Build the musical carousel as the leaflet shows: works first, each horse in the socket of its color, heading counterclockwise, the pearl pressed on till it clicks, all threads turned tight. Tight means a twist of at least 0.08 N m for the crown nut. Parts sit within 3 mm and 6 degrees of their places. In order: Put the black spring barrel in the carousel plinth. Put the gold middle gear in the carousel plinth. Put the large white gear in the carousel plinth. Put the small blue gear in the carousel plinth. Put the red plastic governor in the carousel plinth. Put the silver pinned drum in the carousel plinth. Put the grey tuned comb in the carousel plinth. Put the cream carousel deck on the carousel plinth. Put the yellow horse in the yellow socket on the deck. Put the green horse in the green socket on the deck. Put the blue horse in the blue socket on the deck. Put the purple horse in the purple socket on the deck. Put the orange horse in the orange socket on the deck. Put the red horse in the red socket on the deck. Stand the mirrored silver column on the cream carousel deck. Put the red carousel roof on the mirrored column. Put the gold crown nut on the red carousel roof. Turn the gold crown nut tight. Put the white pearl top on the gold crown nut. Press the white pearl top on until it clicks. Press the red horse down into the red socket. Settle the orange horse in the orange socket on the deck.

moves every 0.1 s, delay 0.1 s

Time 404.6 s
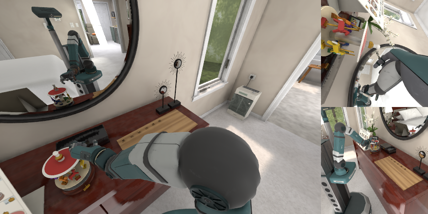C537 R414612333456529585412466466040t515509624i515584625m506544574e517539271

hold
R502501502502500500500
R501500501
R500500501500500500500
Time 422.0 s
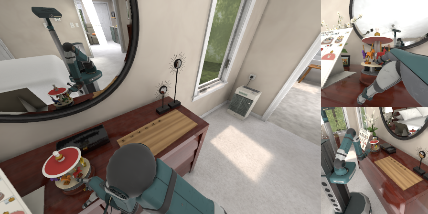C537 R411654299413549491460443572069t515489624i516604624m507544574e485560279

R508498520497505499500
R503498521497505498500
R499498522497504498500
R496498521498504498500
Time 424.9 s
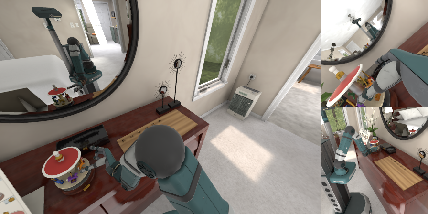C537 R414631325401504490490500599070t515489623i516604624m507544574e499550283

R500500500
hold
R499500500t500505501i499495501
R494499499500499500500t500511501i499488501
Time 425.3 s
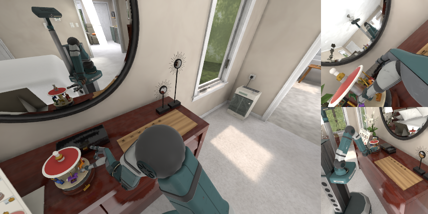C537 R414630325401503490490501599069t515489624i516604624m507544574e499550283

R489499497500498500500t500514501i500487501
R488499497t500511500i500489500
R489499498500499500500t500510500i500490500
R490500498500499500500t500510500i500489500
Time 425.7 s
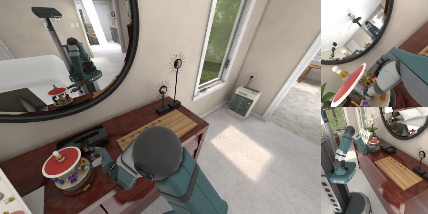C537 R409630324401503488488501599047t515504625i515589626m507544574e498551283

R490500498500499500500t500511500i500489500
R490500498500499500500t500510500i500489500
R490500498500499500500t500509500i500488500
R491500499500499500500t500508500i500487500
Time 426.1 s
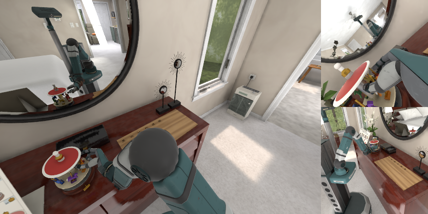C537 R405630323401503486486501599031t515515625i515577626m507544574e496552283

R493500499t500509500i500493500
R496499499t500511500i500493500
Rt500502499i500495499
R500500500t500505498i501490498m500500498
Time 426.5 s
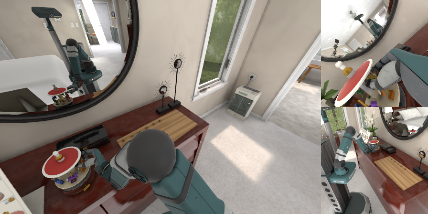C537 R402630323401503485485501599012t515527625i515564626m507544574e495553283

Rt500502499i500497499m499500500
Rt500503500i500497500
Rt500502501i500498501
Rt500503501m500500501
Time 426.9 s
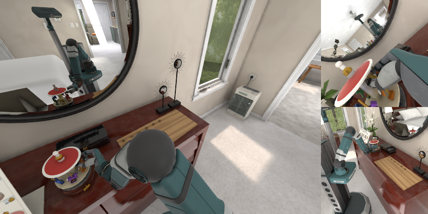C537 R402630323401503485485501599007t515529624i516559625m506543574e495553283

Rt500504500i500496500
Rt500505500i501495500
Rt500506500i501495500
Ri501495500
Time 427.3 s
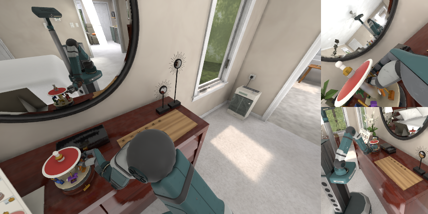C537 R402630323401503485485501599000t515534624i516554626m506543574e495553283

Rt500505500
Rt500505500
Rt500502499i500498499
Rt500506498i500494498m500500498
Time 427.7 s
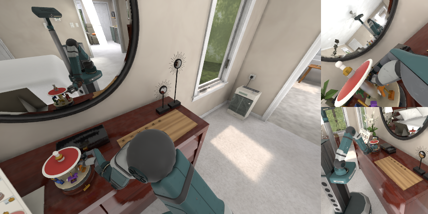C537 R402630323401503485485501599000t515537625i517551626m506543574e495553283

Rt501507497i501493498m500500497
Rt500511497i501493498m500500497
Rm500500497
R501500498500500500500t500509498m500500497
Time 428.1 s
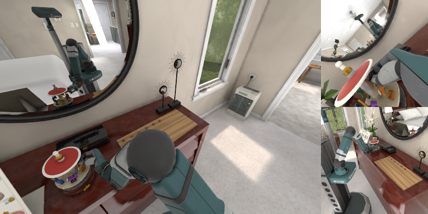C537 R402630323401503485485501599000t515538624i517549625m506544571e495553283

R503499496
R504499496m500500497
R504499496
R504500495500499500500m500500497
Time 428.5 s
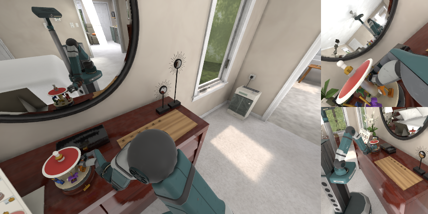C537 R403630321401503484484501599000t515538625i517548625m506544568e495552282

R504500494
R503499495
R502499497t501509497m500501498
R502500498
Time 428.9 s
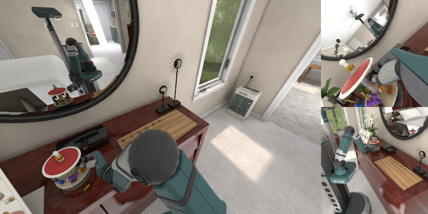C537 R405630319401503484484501599000t515538625i517548625m506544566e496551281

hold
R500500500
hold
Rt502507498i501496499
Rt500502500i500499500
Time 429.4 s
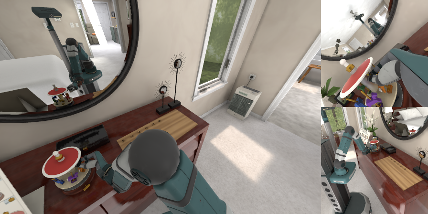C537 R405630319401503483483501599000t515538625i517548625m506545564e496551281

Rt500499500i500501500
Rt500497500i499503501
Rt500495499i499505501
Rt501490499i498516500m500499504
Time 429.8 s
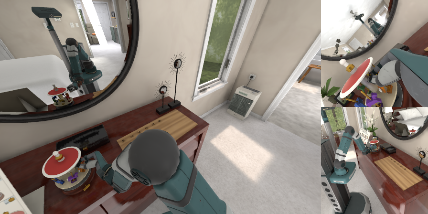C537 R405630319401503483483501599000t514535625i517549625m506545564e496551281

Rt501492499i498515500m500500506
Rt501498500i499510499m500500506
Rt500503500i500503500m500500502
Rm500500502
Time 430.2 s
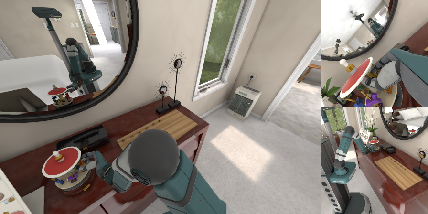C537 R405630319401503483483501599010t515529624i515563625m506544570e496551281

Rm500500502
hold
Rm500500502
Rm500500502
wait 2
R504500500
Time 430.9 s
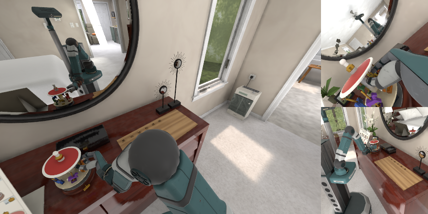C537 R405630319401503483483501599007t515532624i516562625m506544574e496551281

R508500501500501500500
R511500502
R512500502500501500500
R514500502500502500500
